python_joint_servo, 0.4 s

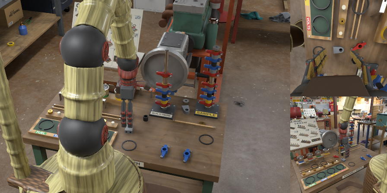R joints -11 17 37 102 0 24 -96, 503 91 856, 0 0 -100, 96 29 0, 88. Torso joints 251. Camera -550 -412 1806, 75 31 -59, 39 -92 2
arm.servo_j([-0.189, 0.289, 0.653, 1.776, -0.007, 0.419, -1.675])
arm.gripper.move(0.088)
torso.move(0.251)

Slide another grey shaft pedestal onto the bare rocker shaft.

arm.servo_j([-0.183, 0.293, 0.657, 1.775, 0.009, 0.409, -1.696])
arm.gripper.move(0.064)
